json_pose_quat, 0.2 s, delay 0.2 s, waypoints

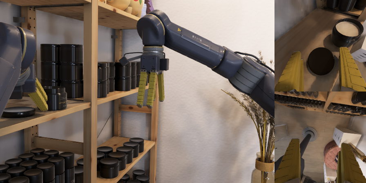R 585 0 1412, 0 0 -100, 53 -85 0, 110. L 727 360 1419, 72 -25 -65, -33 -94 0, 104. Camera -63 588 1559, 77 -63 -12, -63 -78 2
{"right": {"position": [0.585, 0.000, 1.412], "rotation": [0.001, 0.961, 0.275, 0.000], "gripper": 0.110}, "left": {"position": [0.727, 0.360, 1.419], "rotation": [0.071, 0.894, -0.152, 0.415], "gripper": 0.104}}

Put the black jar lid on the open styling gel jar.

{"right": {"rotation": [0.001, 0.961, 0.275, 0.002]}, "left": {"position": [0.726, 0.360, 1.417], "rotation": [0.072, 0.893, -0.155, 0.416]}}
